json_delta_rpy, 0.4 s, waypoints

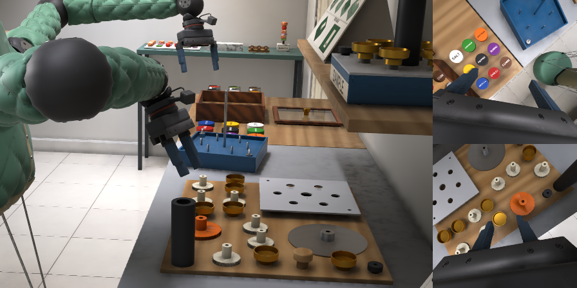R 590 -141 126, 47 -19 -86, -39 -92 0, 50. L 547 610 220, 20 -28 -94, -80 -60 0, 110. Base. Camera 712 -1442 547, -5 96 -27, 100 6 3

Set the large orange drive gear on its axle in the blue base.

{"right": {"position": {"x": 8.9, "y": -65.3, "z": -61.5}, "rotation": {"roll": -4.0, "pitch": -8.7, "yaw": -6.8}}, "left": {"position": {"x": 25.8, "y": -5.3, "z": -21.3}, "rotation": {"roll": -7.0, "pitch": -5.5, "yaw": -21.6}}, "base": {"forward": -0.1, "left": 0.2, "turn_left": 0.0}}
